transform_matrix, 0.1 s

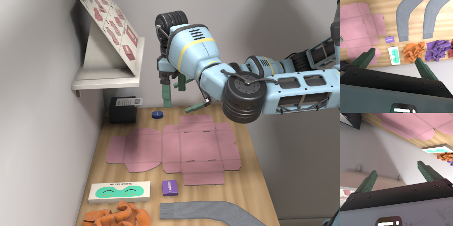R 641 -75 982, 81 48 -33, -58 63 -51, 110. L 536 272 1155, 0 0 -100, 0 100 0, 110. Base. Camera 79 1449 1716, 34 -83 -44, -93 -35 -5
right matrix: 0.034 -0.582 0.812 0.641 -0.607 0.634 0.480 -0.075 -0.794 -0.509 -0.332 0.982; gripper: 0.110
left matrix: -1.000 0.000 0.001 0.536 0.000 1.000 -0.003 0.272 -0.001 -0.003 -1.000 1.155; gripper: 0.110
base: 0.000 0.000 0.000

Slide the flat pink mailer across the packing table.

right matrix: -0.197 -0.609 0.768 0.624 -0.546 0.719 0.430 -0.091 -0.814 -0.335 -0.474 0.936
left matrix: -1.000 0.000 0.002 0.536 0.000 1.000 -0.005 0.272 -0.002 -0.005 -1.000 1.155
